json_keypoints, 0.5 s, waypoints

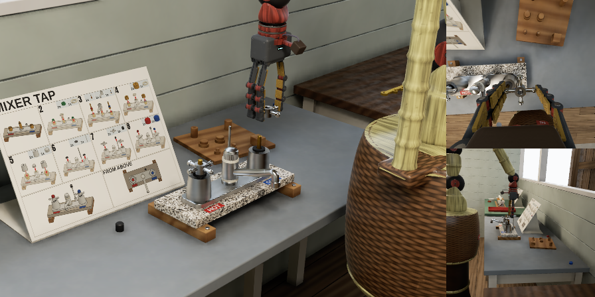R 422 141 201, 0 -2 -100, 17 -99 2, 71. Base. Camera -809 1242 810, 72 -57 -40, -60 -80 4
{"arm": {"points": [421.6, 143.3, 320.9, 414.1, 186.1, 200.2, 429.7, 96.3, 201.8]}, "base": [0.0, 0.0, 0.000]}

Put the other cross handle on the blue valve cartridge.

{"arm": {"points": [400.2, 182.9, 298.1, 392.2, 222.3, 177.9, 406.5, 141.7, 178.3]}, "base": [0.0, 0.2, 0.000]}
